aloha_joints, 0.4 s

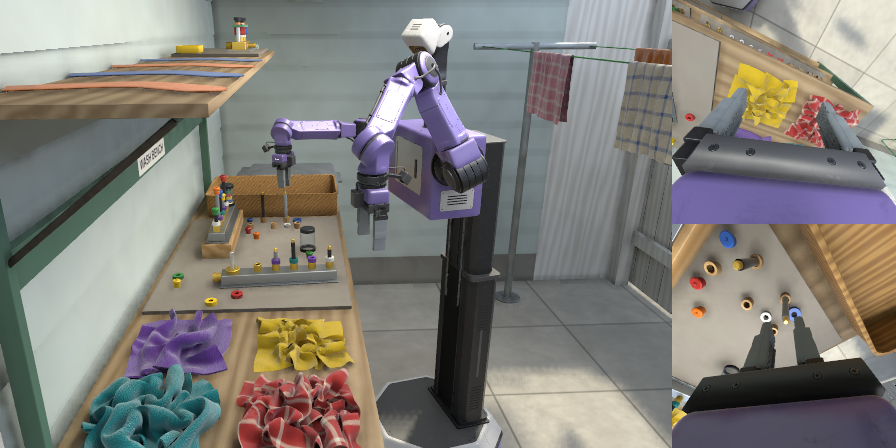R joints 142 95 41 101 49 114 11, 419 -522 170, 0 1 -100, -66 -75 -1, 28. L joints 157 -14 -42 112 49 -73 -31, 405 425 291, 0 0 -100, 0 100 0, 94. Torso joints 815. Base. Camera 823 1552 749, -27 -90 -33, -96 28 0
[2.742, -0.246, -0.726, 1.963, 0.857, -1.269, -0.544, 1.00, 2.478, 1.662, 0.712, 1.758, 0.856, 1.993, 0.189, 0.30, 0.815, 0.000, 0.000, 0.000]

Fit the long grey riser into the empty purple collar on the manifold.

[2.742, -0.246, -0.726, 1.963, 0.857, -1.269, -0.544, 1.00, 2.468, 1.666, 0.689, 1.755, 0.865, 1.950, 0.206, 0.30, 0.815, 0.000, 0.000, 0.000]
